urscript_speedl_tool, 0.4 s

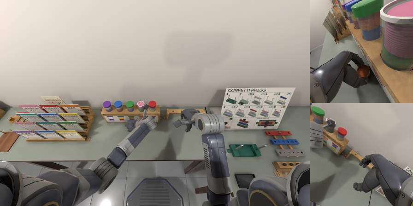R 162 575 309, -1 100 0, -7 0 100, 61, tips 15 9 124, 24 85 125, 6 85 125, -10 40 66, -22 39 59. L -140 768 399, 2 95 31, 100 0 -8, 41, tips 15 -18 124, 24 -73 125, 6 -75 125, -10 -40 63, -21 -39 57. Base. Head 0 52. Camera 1588, 0 79 61, 100 0 0

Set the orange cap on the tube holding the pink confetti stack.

speedl(in_tool([0.126, 0.000, -0.044, -0.17, 0.51, -0.22]), a=5) # right
rq_move(93) # right
set_thumb([0.000, 0.000, 0.000]) # right
set_index([0.000, 0.000, 0.000]) # right
set_middle([0.000, 0.000, 0.000]) # right
set_ring([0.000, 0.000, 0.000]) # right
set_little([0.000, 0.000, 0.000]) # right
speedl(in_tool([0.050, 0.000, -0.154, 0.00, 0.00, 0.00]), a=5) # left
rq_move(190) # left
set_thumb([0.001, -0.004, 0.001]) # left
set_index([0.001, 0.004, -0.001]) # left
set_middle([0.000, 0.003, 0.000]) # left
set_ring([0.000, 0.000, -0.012]) # left
set_little([-0.001, -0.002, -0.008]) # left
set_base([0.000, 0.000, 0.000])
set_head([0.00, 0.00])
